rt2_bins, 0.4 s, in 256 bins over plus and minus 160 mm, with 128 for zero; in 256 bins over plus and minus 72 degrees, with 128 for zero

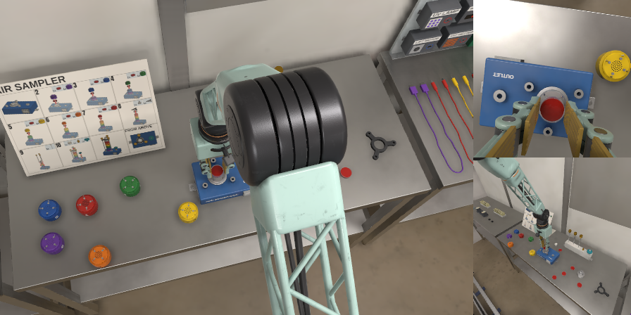R 810 12 971, -1 -1 -100, -1 100 -1, 37. Base. Camera 318 148 2151, 39 -15 -91, -25 -97 5

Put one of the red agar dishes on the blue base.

0 128 128 127 128 128 128 208 128 128 128
